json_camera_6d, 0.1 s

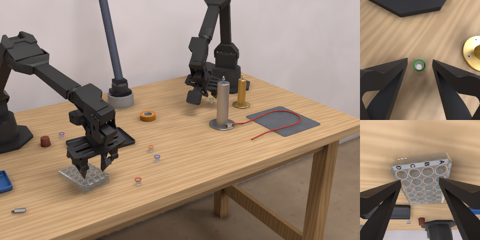R -232 134 1132, -25 72 64, -74 28 -61, 55. L 121 -92 1654, 30 51 81, 87 20 -45, 36. Camera 1432, -1 -91 -41
{"right": {"position": [-0.232, 0.134, 1.132], "rotation": [0.623, 0.632, -0.460, -0.739, 0.284, -0.610], "gripper": 0.055}, "left": {"position": [0.121, -0.092, 1.654], "rotation": [0.390, -0.838, 0.383, 0.870, 0.199, -0.450], "gripper": 0.036}}

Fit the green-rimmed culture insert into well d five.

{"right": {"position": [-0.231, 0.135, 1.131], "rotation": [0.636, 0.621, -0.458, -0.729, 0.291, -0.619], "gripper": 0.055}, "left": {"position": [0.121, -0.089, 1.654], "rotation": [0.391, -0.836, 0.386, 0.870, 0.199, -0.450], "gripper": 0.033}}
